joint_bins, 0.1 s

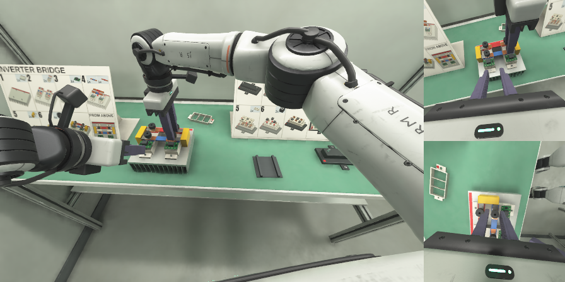R joints 102 -10 -105 45 -69 86 160, 540 65 111, 0 1 -100, -96 28 0, 31. L joints 80 60 -75 141 -124 80 65, 449 162 148, 62 -18 -77, -29 -96 0, 32. Torso joints 384. Base. Camera 149 -12 472, 67 -10 -73, -15 -99 0

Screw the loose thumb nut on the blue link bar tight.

127 128 131 127 125 129 87 62 128 128 128 128 128 128 128 63 128 128 128 128
